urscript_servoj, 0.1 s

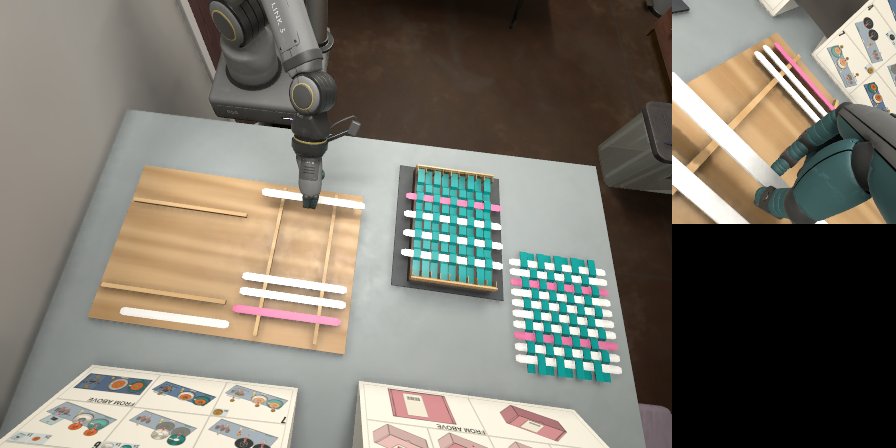R joints -60 10 -26 117 -37 29 67, 448 212 68, 0 0 -100, 100 -3 0, 5, tips 13 27 104, 13 52 105, 5 37 61. Torso joints 477. Base. Camera 717 257 690, -33 1 -94, -10 99 5
servoj([-1.0432, 0.1737, -0.4504, 2.0407, -0.6517, 0.5016, 1.1609])
rq_move(238)
set_thumb([0.013, 0.027, 0.104])
set_index([0.013, 0.052, 0.105])
set_middle([0.005, 0.037, 0.061])
set_torso([0.477])
set_base([0.000, 0.000, 0.0000])

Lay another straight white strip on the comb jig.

servoj([-1.1547, 0.1507, -0.4014, 2.0245, -0.7025, 0.6247, 1.3119])
rq_move(244)
set_thumb([0.013, 0.028, 0.105])
set_index([0.013, 0.051, 0.105])
set_middle([0.005, 0.036, 0.061])
